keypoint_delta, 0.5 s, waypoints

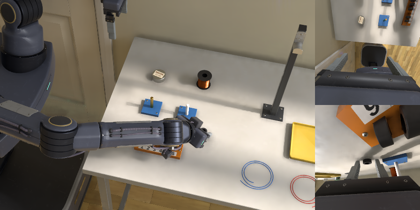R 162 1252 858, 49 71 51, -72 -1 69, 42. L -107 986 1077, 0 100 0, -24 0 -97, 110. Camera 1268, 1 79 61, 100 -1 0

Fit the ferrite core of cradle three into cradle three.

R500500499474500525527501474 L500500499500500501500500501
